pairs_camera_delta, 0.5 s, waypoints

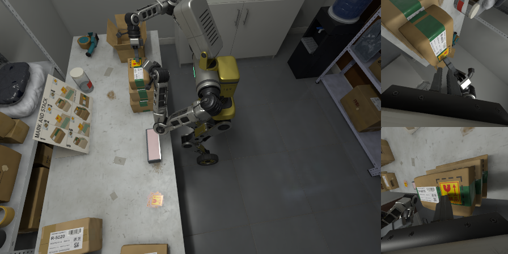R -312 -394 1141, -1 85 52, -21 -51 83, 0. L -244 -328 1053, -53 -43 73, -57 -45 -68, 13. Base. Camera 1138, 3 -47 -88

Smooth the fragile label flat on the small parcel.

R: position x=+0 y=-4 z=-8 rotation rx=+0.2 ry=-0.1 rz=+0.5 | L: position x=+1 y=+4 z=-5 rotation rx=+0.0 ry=-0.3 rz=+0.6 grip=+15 | base forward=+0 left=+0 turn_left=+0.0
